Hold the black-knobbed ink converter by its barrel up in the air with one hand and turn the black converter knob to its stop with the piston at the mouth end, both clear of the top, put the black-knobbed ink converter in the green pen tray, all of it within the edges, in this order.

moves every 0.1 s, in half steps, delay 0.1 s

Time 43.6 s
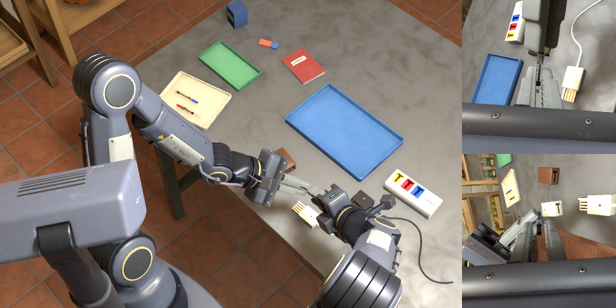C557 R532799417458553573536584460015e536708328 L529804424582557506461562432006e439705419

hold
R498498498500500500493
hold
hold
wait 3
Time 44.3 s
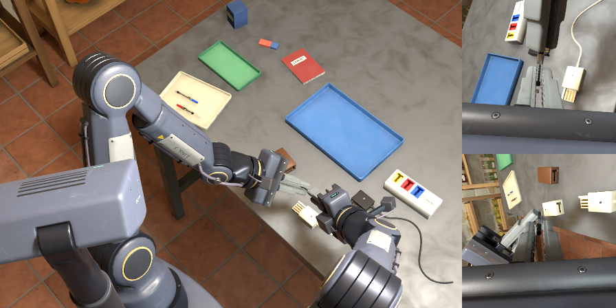C557 R532799417458553574534584459006e536708328 L529804424582557506461562432006e439705419

R500498498510488482497e497500505
R500498498527464450500
R500498498542448427500
R500498498548442420509
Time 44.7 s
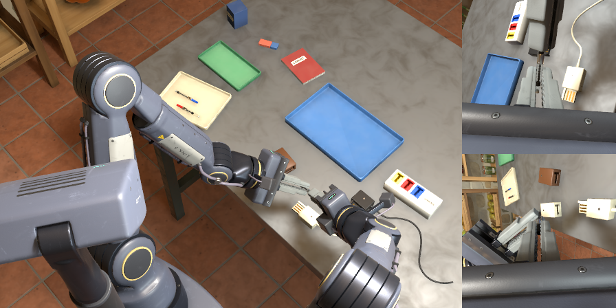C557 R532799417458553573550581470005e535708328 L529804424582557506461562432006e439704419

R500498498548442420500
R498498498548440418500
R498498498548440418500
R498498498548440418500
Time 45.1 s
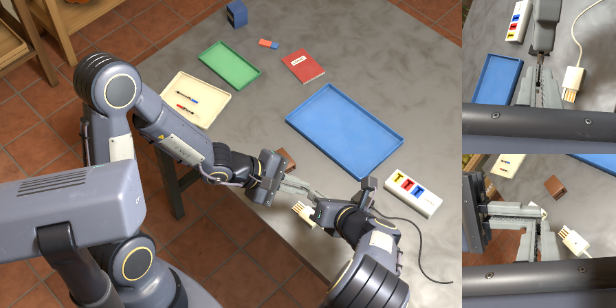C557 R532799417458553573589541522005e538709326 L529804424582557506461562432006e439704419

R500498498548442420500e509504494
R500498498548442420500
R498498498548440416500
R498498498546442418500
